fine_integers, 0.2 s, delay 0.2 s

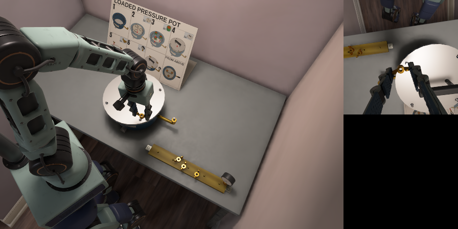R 334 34 200, 0 0 -100, -51 86 0, 39. Camera 124 -408 1072, 30 37 -88, 78 -62 0
33410,3419,20015,-8273,30291,-41,3876

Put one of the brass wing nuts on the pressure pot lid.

33328,5353,19231,-13142,28570,8,2948
